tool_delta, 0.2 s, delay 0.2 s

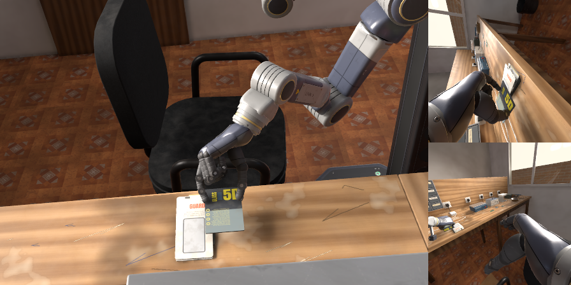R -112 574 1196, 13 67 -73, -87 -28 -41, 96, tips 15 -12 123, 21 106 124, 4 106 125, -13 107 122, -28 104 102. L -55 741 662, 0 71 -70, 100 0 0, 33, tips 15 -14 124, 15 -80 125, 6 -45 62, -10 -42 56, -22 -42 51. Camera 796, -6 67 74, 100 9 0

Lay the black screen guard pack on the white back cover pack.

R500500500500500500500 L509484494498499498485t501489499i501511499m500500500r500500500l500500500
